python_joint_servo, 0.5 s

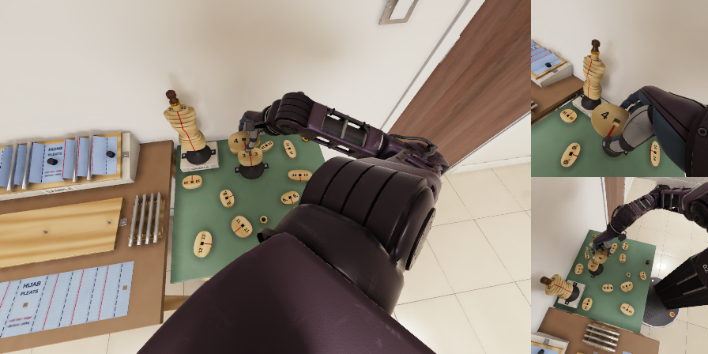R joints -26 53 21 138 40 -69 67, 378 -295 277, 21 36 -91, 87 -50 0, 34, tips 13 9 104, 13 73 106, 5 38 53, -9 36 47, -18 35 43. Torso joints 767. Base. Head -49 61. Camera 93 -53 730, 32 -37 -87, -76 -65 0
arm.servo_j([-0.450, 0.929, 0.374, 2.408, 0.694, -1.212, 1.167])
arm.gripper.move(0.034)
arm.move_thumb(0.013, 0.009, 0.104)
arm.move_index(0.013, 0.073, 0.106)
arm.move_middle(0.005, 0.038, 0.053)
arm.move_ring(-0.009, 0.036, 0.047)
arm.move_little(-0.018, 0.035, 0.043)
torso.move(0.767)
base.move(0.000, 0.000, 0.000)
head.move(-0.858, 1.058)

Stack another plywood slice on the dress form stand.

arm.servo_j([-0.374, 1.134, 0.402, 2.178, 0.879, -1.113, 1.162])
arm.gripper.move(0.019)
arm.move_thumb(0.014, 0.022, 0.103)
arm.move_index(0.013, 0.061, 0.106)
arm.move_little(-0.018, 0.034, 0.044)
head.move(-0.857, 1.058)
